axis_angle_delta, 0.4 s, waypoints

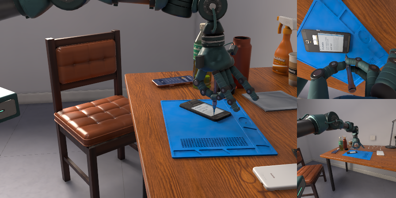R 673 480 70, 9 0 -100, 99 -13 9, 0, tips 0 -10 127, 35 104 128, 12 6 130, -12 6 130, -35 90 140. Camera 1051 -299 404, -57 73 -37, 79 61 -1

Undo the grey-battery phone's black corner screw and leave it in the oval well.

position: -0.1 -0.1 0.0; rotation: 0.06 0.00 -1.00 49.0; gripper: 0.0; thumb: 0.0 0.3 -0.2; index: 0.0 0.0 0.0; middle: 0.0 -0.3 -0.1; ring: 0.0 -0.3 -0.1; little: 0.0 0.2 -0.1
